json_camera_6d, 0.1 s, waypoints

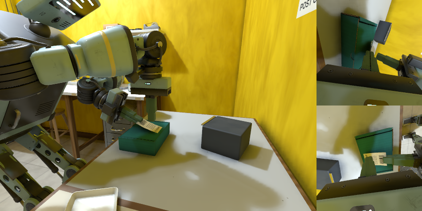R -20 35 539, 1 96 28, -95 -7 29, 0. L -65 48 578, 86 47 -17, 39 -84 -37, 0. Base. Camera 1028, 0 -96 -26
{"right": {"position": [-0.020, 0.035, 0.539], "rotation": [-0.304, 0.273, -0.913, -0.953, -0.074, 0.295], "gripper": 0.000}, "left": {"position": [-0.065, 0.048, 0.578], "rotation": [0.314, -0.252, 0.915, 0.392, -0.844, -0.367], "gripper": 0.000}, "base": [0.000, 0.000, 0.000]}

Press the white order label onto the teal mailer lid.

{"right": {"position": [-0.013, 0.067, 0.560], "rotation": [-0.306, 0.272, -0.912, -0.952, -0.073, 0.298], "gripper": 0.000}, "left": {"position": [-0.066, 0.049, 0.577], "rotation": [0.318, -0.252, 0.914, 0.393, -0.842, -0.369], "gripper": 0.001}, "base": [-0.001, 0.000, 0.000]}
